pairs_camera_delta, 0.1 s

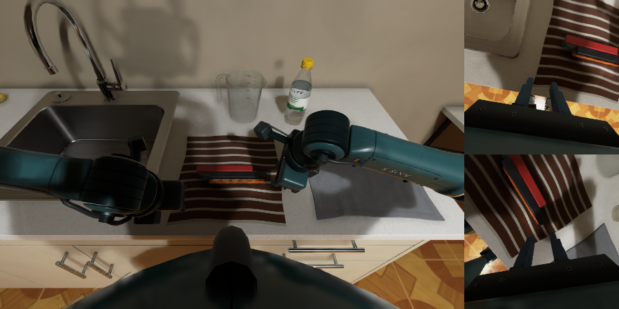R 109 46 518, -14 35 93, 31 -87 38, 32. L -137 99 462, 0 30 95, 100 1 0, 34. Base. Head 0 48. Camera 1407, 0 -67 -74

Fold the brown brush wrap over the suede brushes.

R: position x=+4 y=+5 z=-7 rotation rx=-0.9 ry=+4.5 rz=+8.0 | L: position x=+2 y=+2 z=+3 | base forward=+0 left=+0 turn_left=+0.0
